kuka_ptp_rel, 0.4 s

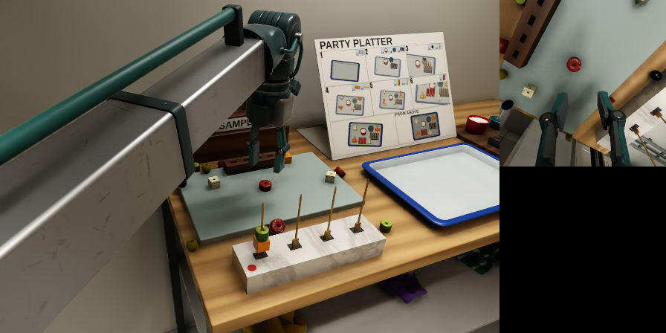R joints 48 99 188 179 0 -99 4, 595 -608 105, 0 0 -100, -78 -62 0, 41. Torso joints 579. Base. Camera 70 -347 442, 79 -34 -52, -38 -92 3

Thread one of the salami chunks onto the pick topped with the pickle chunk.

PTP_REL {A1 -0.34, A2 -1.83, A3 6.1, A4 6.2, A5 -0.10, A6 1.53, A7 0.34}
GRIP(43.9)
